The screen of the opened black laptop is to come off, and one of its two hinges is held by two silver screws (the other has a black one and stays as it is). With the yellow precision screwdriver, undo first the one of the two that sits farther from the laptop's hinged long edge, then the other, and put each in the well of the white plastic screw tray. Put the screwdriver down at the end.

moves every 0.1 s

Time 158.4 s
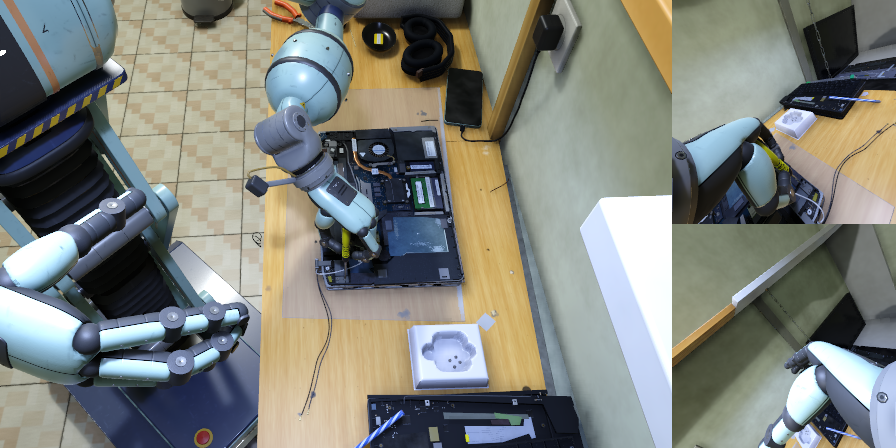C556 R473579296569532565567507426096t515488623i521606624m504606625r487607622e372623258 L506685357502598480414511550006t517468606i518437608m507457574r490460566e496640461

L503499500499543501500e509462522
L503499499499537500500
L503498498499532500500
L502498498499530501500
L502498499499528501500
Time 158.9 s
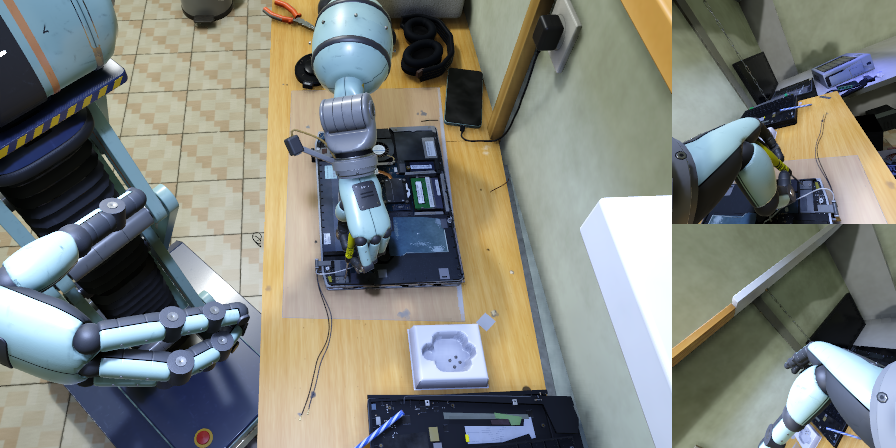C556 R473579296569532565567507426096t515488623i521606624m504606625r487607622e372623258 L507685356488598483463511592006t517468606i518437608m507457574r490460566e500622469

L501499500499525500500
L500499499499524500500
L499499498500525500500
L499498497500526500500
L498498496500527500500
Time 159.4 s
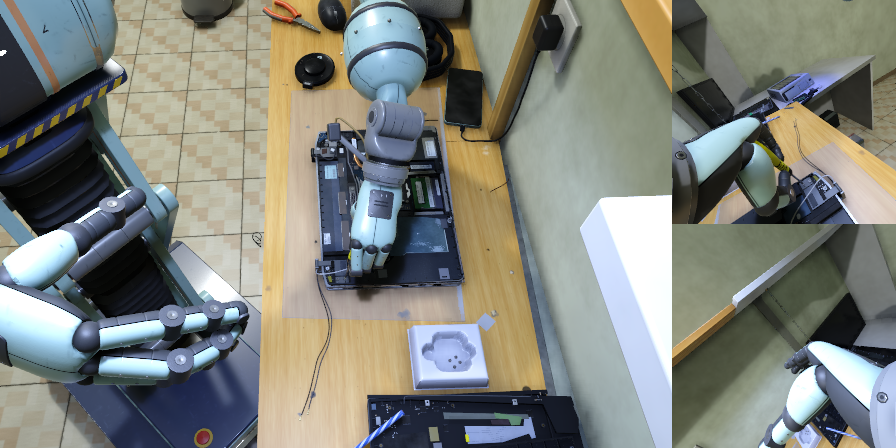C556 R473579296569532565567507426096t515488623i521606624m504606625r487607622e372623258 L508684354482598490509512599006t517468606i518437608m507457574r490460566e504620464

L498498497499529500500e508523467
L498499497499536500500
L497499497500539500500
L498498497500526500500
hold
